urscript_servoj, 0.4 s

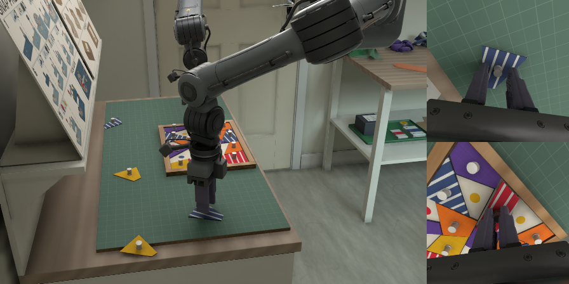R joints 87 23 -111 107 -70 -9 27, 399 -91 896, 0 0 -100, -56 -83 0, 11. L joints 95 54 -123 104 -61 -4 -73, 438 336 888, 0 0 -100, -50 -87 0, 30. Torso joints 471. Base. Camera 574 1246 1499, -15 -88 -44, -99 17 -1
servoj([1.5141, 0.4089, -1.9331, 1.8693, -1.2136, -0.1645, 0.4665]) # right
rq_move(226) # right
servoj([1.6516, 0.9488, -2.1469, 1.8068, -1.0654, -0.0696, -1.2667]) # left
rq_move(175) # left
set_torso([0.471])
set_base([0.000, 0.000, 0.0000])

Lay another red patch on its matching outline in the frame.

servoj([1.4983, 0.4015, -1.9403, 1.8431, -1.2011, -0.1687, 0.4448]) # right
rq_move(255) # right
servoj([1.6363, 0.9399, -2.1488, 1.7901, -1.0519, -0.0720, -1.2734]) # left
